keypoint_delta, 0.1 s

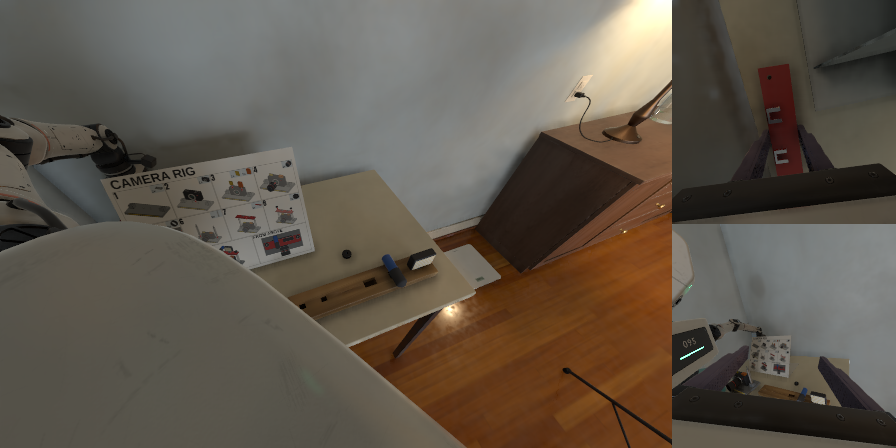R 355 167 106, -77 7 63, 61 34 71, 128. L -564 516 498, 0 100 -1, 26 -1 -96, 50. Base. Head 38 48. Camera 1362, 0 74 67, 100 0 0

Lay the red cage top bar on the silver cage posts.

R500500500500500500501500500 L500483500497500510503500490
